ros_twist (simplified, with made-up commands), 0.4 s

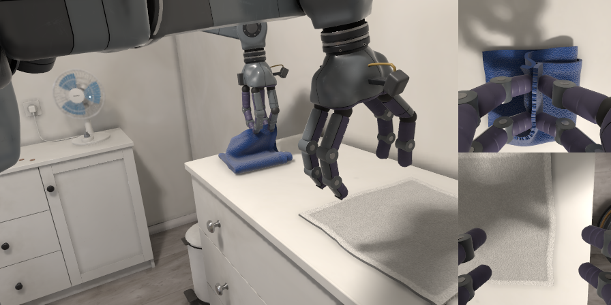R 670 212 1097, 12 11 -99, -73 -66 -16, 99, tips 22 -59 176, 22 59 176, -22 59 176, -22 -59 176. L 402 633 1045, 4 -5 -100, 61 -79 6, 1, tips 22 11 174, 22 -10 174, -22 -9 173, -22 9 173. Camera 673 -338 1313, -34 88 -31, 94 33 -10

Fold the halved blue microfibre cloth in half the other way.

right_twist: {linear: {x: 0.000, y: 0.000, z: 0.000}, angular: {x: 0.00, y: 0.00, z: 0.00}}
right_gripper: {position: 0.100}
right_thumb: {thumb_x: 0.000, thumb_y: 0.000, thumb_z: 0.000}
right_index: {index_x: 0.000, index_y: 0.000, index_z: 0.000}
right_middle: {middle_x: 0.000, middle_y: 0.000, middle_z: 0.000}
right_ring: {ring_x: 0.000, ring_y: 0.000, ring_z: 0.000}
left_twist: {linear: {x: -0.042, y: 0.057, z: -0.050}, angular: {x: 0.15, y: 0.12, z: -0.07}}
left_gripper: {position: 0.000}
left_thumb: {thumb_x: 0.000, thumb_y: 0.000, thumb_z: 0.000}
left_index: {index_x: 0.000, index_y: 0.000, index_z: 0.000}
left_middle: {middle_x: 0.000, middle_y: 0.000, middle_z: 0.000}
left_ring: {ring_x: 0.000, ring_y: 0.000, ring_z: 0.000}
